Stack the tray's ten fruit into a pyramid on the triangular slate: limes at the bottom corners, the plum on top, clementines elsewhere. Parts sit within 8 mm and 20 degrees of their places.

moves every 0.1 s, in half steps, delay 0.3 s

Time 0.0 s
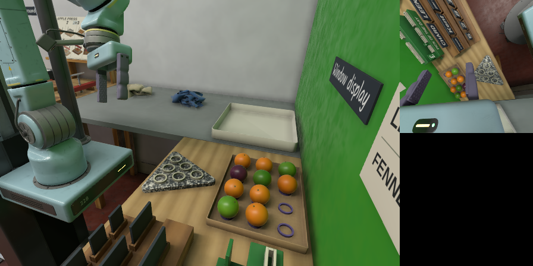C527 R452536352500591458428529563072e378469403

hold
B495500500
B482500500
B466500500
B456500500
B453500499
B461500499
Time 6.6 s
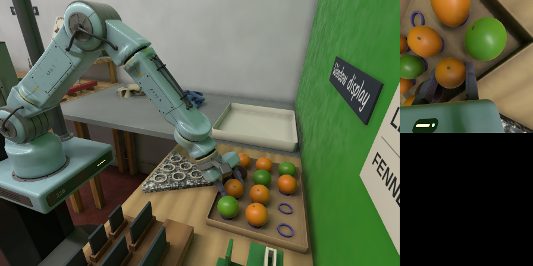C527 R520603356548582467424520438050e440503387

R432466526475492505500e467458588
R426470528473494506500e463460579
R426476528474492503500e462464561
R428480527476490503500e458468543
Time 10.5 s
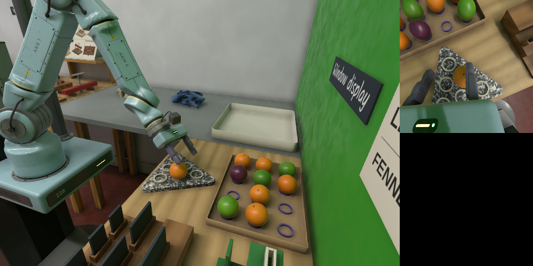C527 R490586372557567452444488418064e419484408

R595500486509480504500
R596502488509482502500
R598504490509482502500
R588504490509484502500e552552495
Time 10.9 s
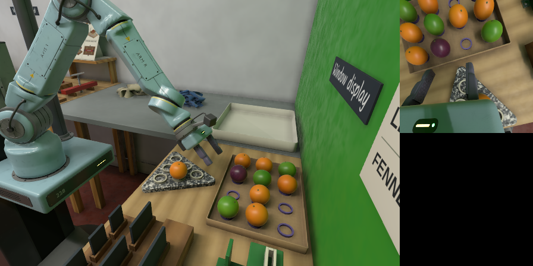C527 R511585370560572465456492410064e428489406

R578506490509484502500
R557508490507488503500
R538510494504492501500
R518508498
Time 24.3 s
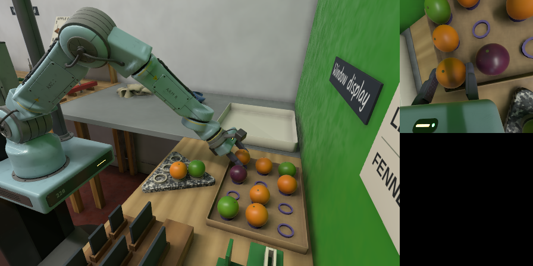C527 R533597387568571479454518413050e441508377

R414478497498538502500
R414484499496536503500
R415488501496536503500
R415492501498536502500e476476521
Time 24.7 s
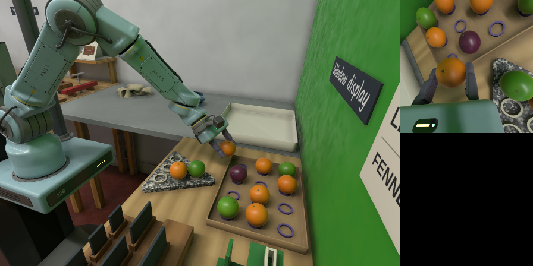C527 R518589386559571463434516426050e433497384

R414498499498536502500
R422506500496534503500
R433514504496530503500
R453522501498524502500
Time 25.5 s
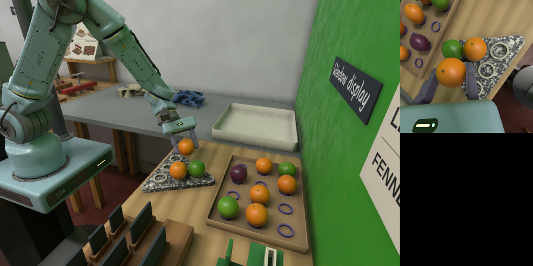C527 R486589387533571437407513466050e425489394

hold
hold
hold
R504516499
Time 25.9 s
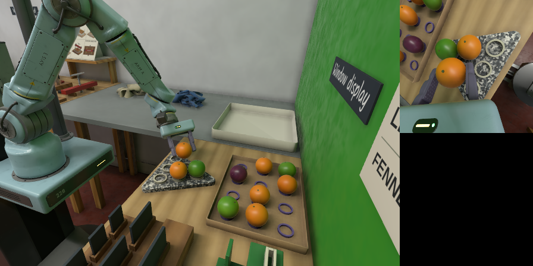C527 R484590387531570436406513469050e427490394

R506532499
R506536499
R502530498
R499522496
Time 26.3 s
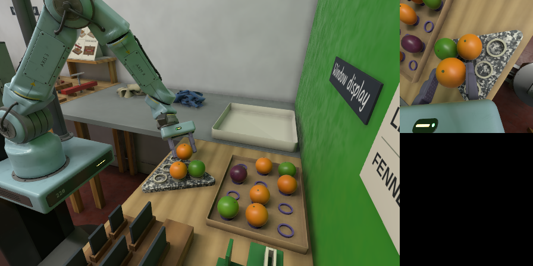C527 R485593387531570436406512469050e428490394

R500512498
hold
R500500500500500500508
hold
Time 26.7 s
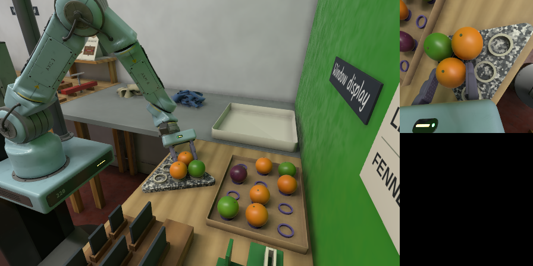C527 R485599386531570436406512469050e433494394

hold
hold
hold
hold
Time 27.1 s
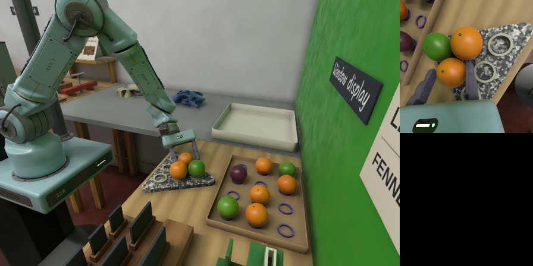C527 R485599386531570436406512469058e433495394

R498498500
R494490501
R489474506
R492458512e470474502
R511444516498498502500e470476504
R538440515496496503500
R568456511495492503500
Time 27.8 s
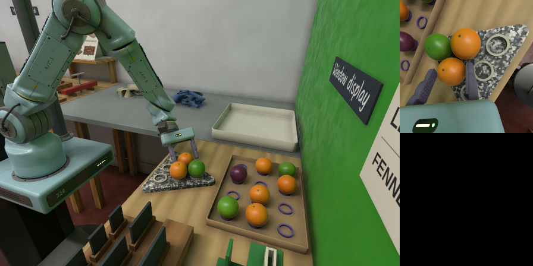C527 R484596387531570436406512469058e431493394

R591478504495490503500
R600492500495490503500
R602496499495490503500
R604500497495492503500
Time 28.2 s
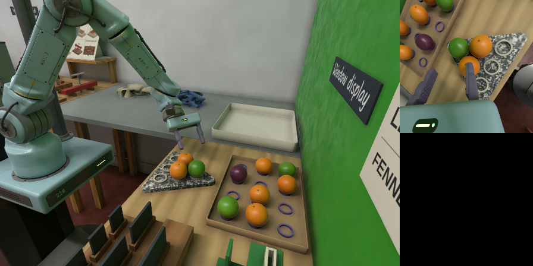C527 R492585390532569435407510465058e427490396

R601504495494490501500e554554503
R603506495492490502500e554558503
R601508493492490502500e553562507
R593510495494490501500e549562510
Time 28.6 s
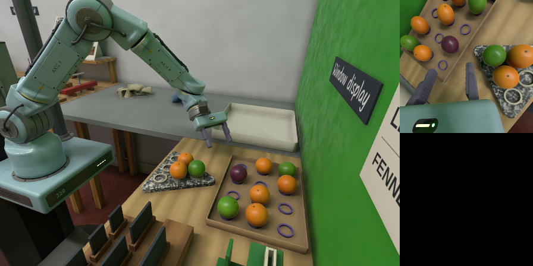C527 R513584389534568435409506459058e438499397

R580512494496492501500e543560510
R562514495496494501500
R540514496496494501500
R520508496
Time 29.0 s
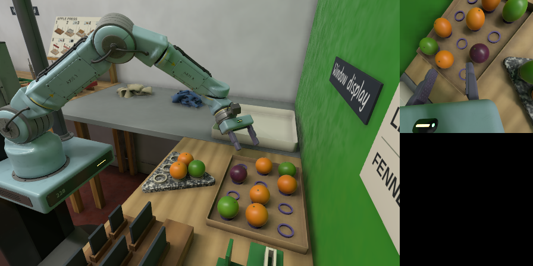C527 R535585388537565434412502453058e449512399

hold
hold
hold
hold
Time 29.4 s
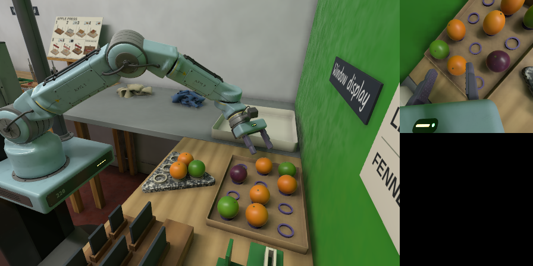C527 R544587387539564434414500450058e454520400

R503516495
R506532491
R508544488
R508546488
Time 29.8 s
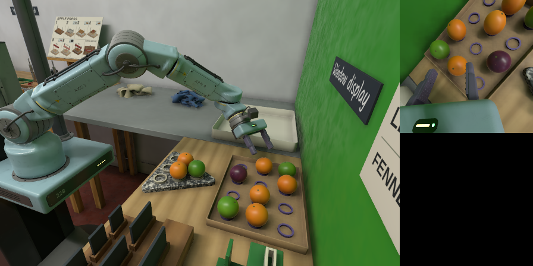C527 R544588387539564434414500449058e454520400

R508542488
R508532488
R507522493
R504514497
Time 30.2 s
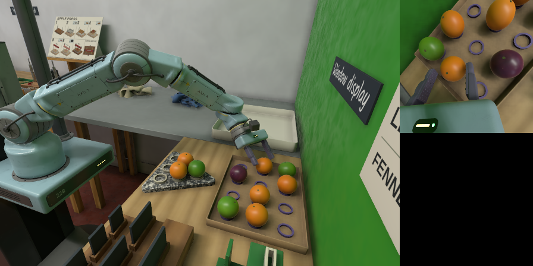C527 R546597384539564434414500449058e457525399

R502506500
R502502502
R502500502
hold
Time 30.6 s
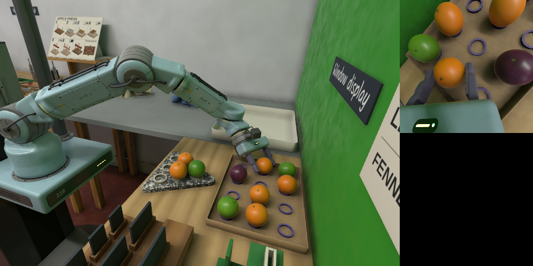C527 R547601383539564434414500449058e458529399

hold
R500500500500500500492
hold
hold
hold
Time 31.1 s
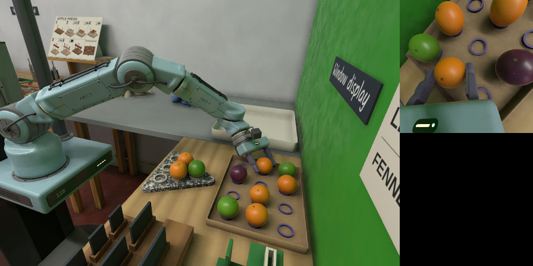C527 R547601383539564434414500449058e459529399

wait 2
R500482500
R498464500
R482452500502496502500e476456483
R463450498505490503500e463436467
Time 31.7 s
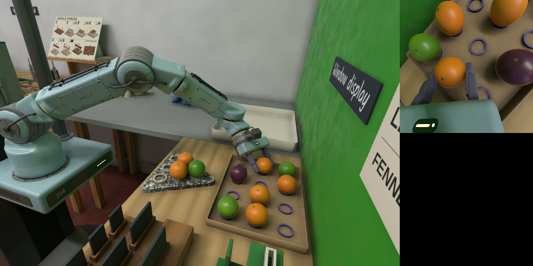C527 R548601383539564434414500449051e459529399

R438452496507484503500
R420458498509480504500
R409464496509478504500
R407468495509478504500
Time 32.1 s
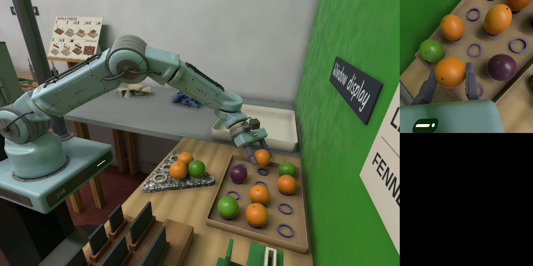C527 R544592383540566436416500446051e454520396

R405472497509478506500
R405474497509478506500e417434466
R405480497509478506500
R402482498509478506500
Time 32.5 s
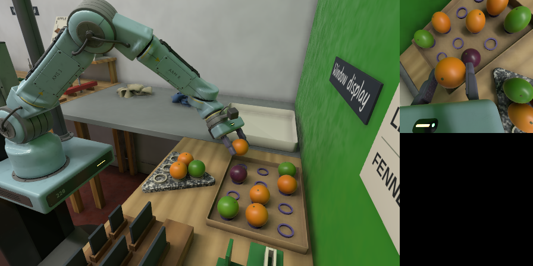C527 R525584382548570448425501433051e438501388

R403488498509478504500
R402494498509478504500
R403506498511478506500
R408518499509478506500
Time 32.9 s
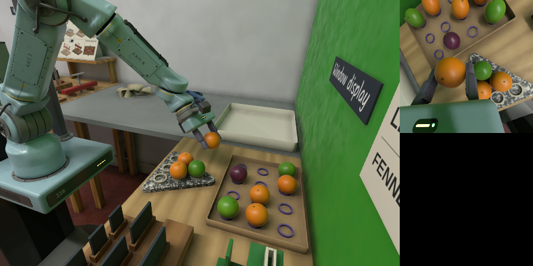C527 R504580382553575461438503422051e420487382

R422536498509480506500e463490477
R444550497509482504500
R469550496507486503500
R488540500505492503500
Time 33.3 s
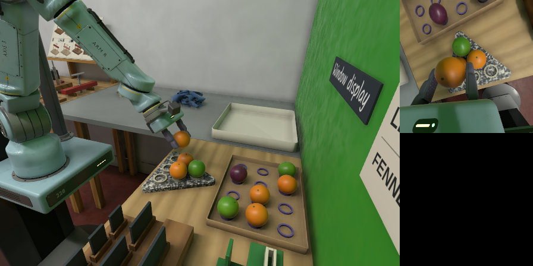C527 R483580382555579475452507413051e403478382

R498522502502496502500
R500506500
hold
hold
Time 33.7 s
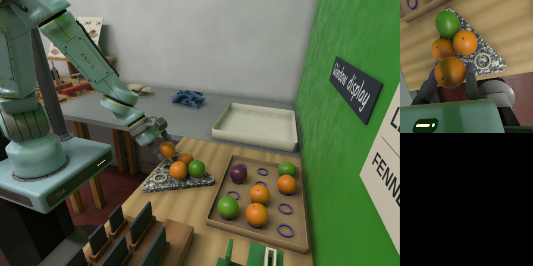C527 R475590382555582485461510409051e404481373

hold
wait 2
R500518500
R500534498
R502540498
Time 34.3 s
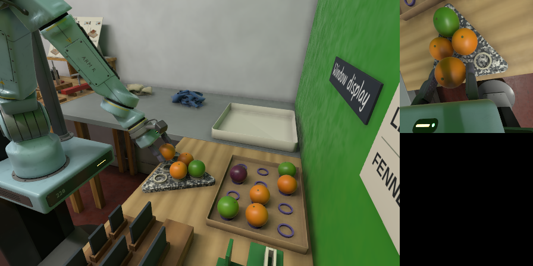C527 R475591382555582486461510408051e404482372

R502532500
R502522500
R502512498
hold
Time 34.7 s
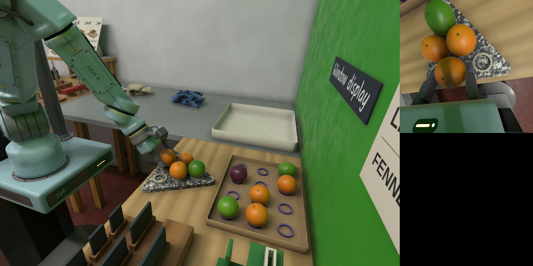C527 R475597381555582486461510408051e409486367

R500500500500500500507
hold
hold
hold
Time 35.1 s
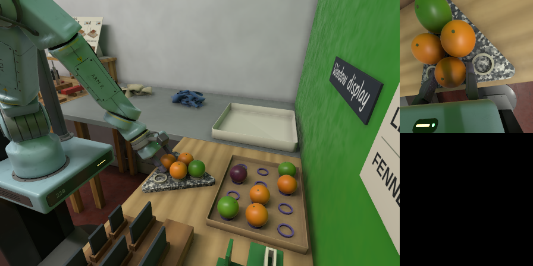C527 R476600381555582486461510408051e412489364

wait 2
R498498498
R495490495
R489474498
R487458499498502500500
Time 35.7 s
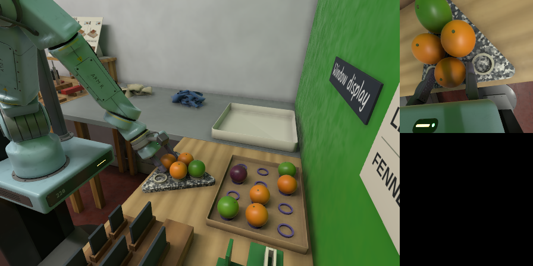C527 R476600381555582486461510408058e412489364

R501450485496510503500
R524450468493518506500
R546460458491524506500
R560474453489528506500e533502540
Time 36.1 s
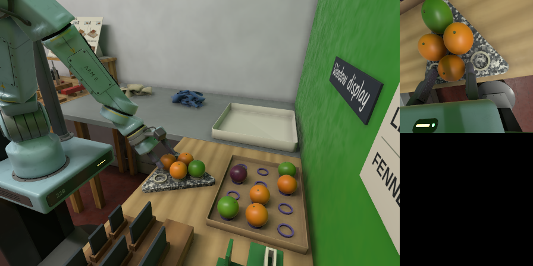C527 R474595381555582485461509409058e406484369

R566482445488532509500
R567484447488532509500
R568488443488532509500
R570492443488532509500
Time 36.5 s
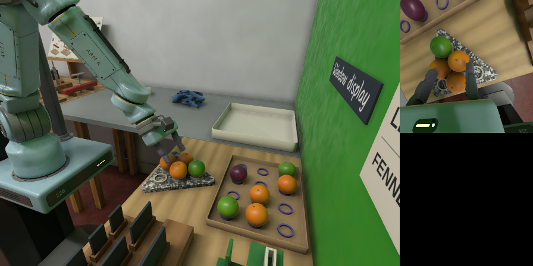C527 R482586372548583471446502416058e407481380

R570494445485532507500
R568498443485532507500
R562504446487530507500
R555510450489526506500
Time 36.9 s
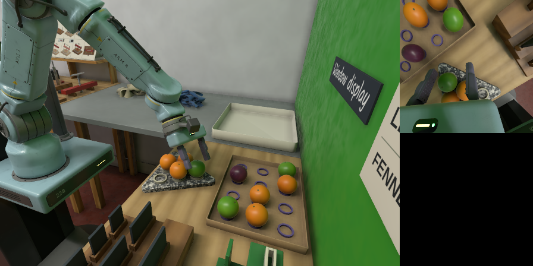C527 R497583360534582454428491432058e419487379

R539516463491520506500
R521518475493514504500
R509512486496508501500
R503506493
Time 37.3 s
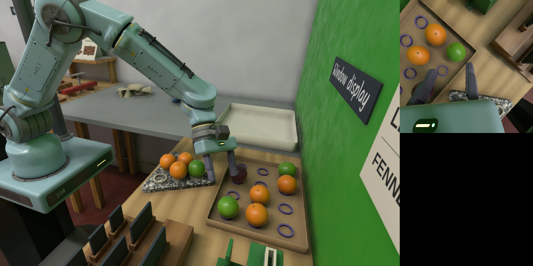C527 R511583348517578440415481451058e434499379

hold
hold
hold
R495516497
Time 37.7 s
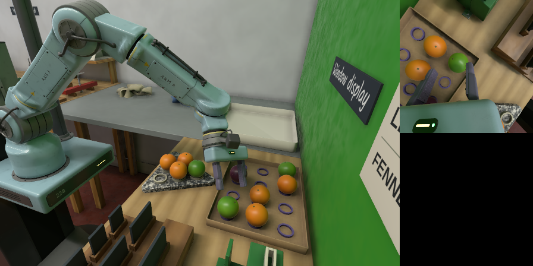C527 R514586344511577437412478457058e439504379

R492532491
R490546484
R494548481e512522481
R497544484e512524481
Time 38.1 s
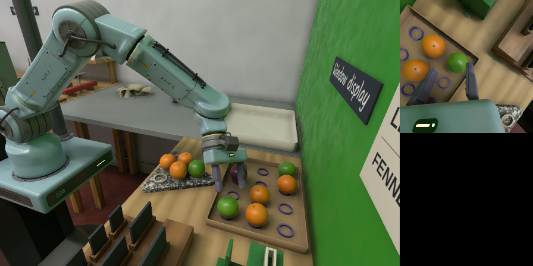C527 R513588344512577437412478457058e439504379

R497536486
R498524492
R499516494
R504506499
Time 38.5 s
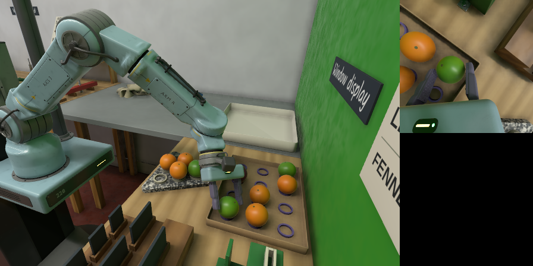C527 R512598340512577437412478457058e441509376

hold
R502500502
R502500502500500500493
hold
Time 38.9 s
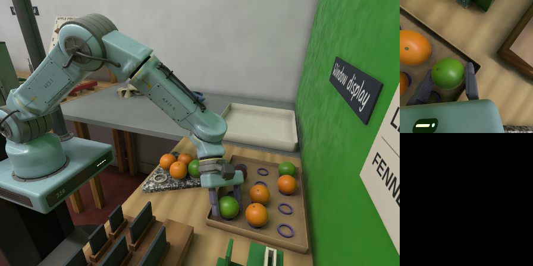C527 R512601339512577437412478457058e442511375

R500500500
hold
hold
hold
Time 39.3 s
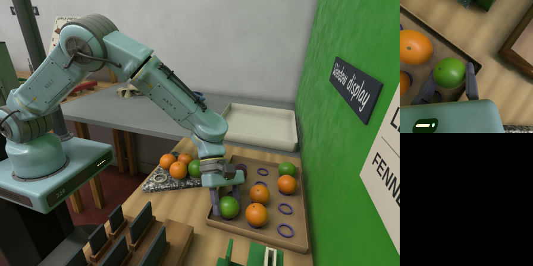C527 R512601340512577437412478457052e443511375

R498484500
R495466505500500498500
R483456526498502492500
R468458552498506488500
R457458570497506484500
R452458575496506480500
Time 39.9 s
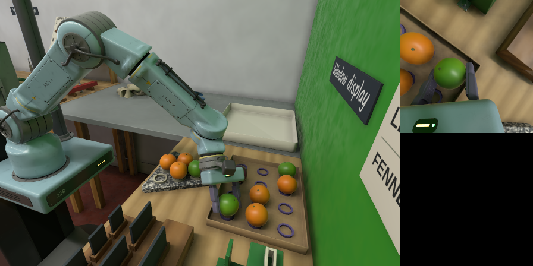C527 R512597340512577437412479457052e441509375

R447462580496506480500
R446466585496506482500e458454545
R448472582496506482500e462462543
R446474583496508480500e465466546
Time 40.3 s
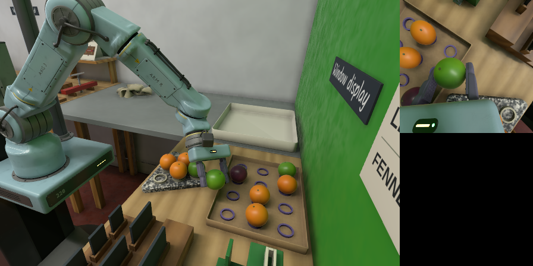C527 R504588353518573435409488461051e433497384

R446480585496508480500e471472547
R446488587496506482500e475478548
R446500587496506482500e485488548
R450512582496506482500e499500545
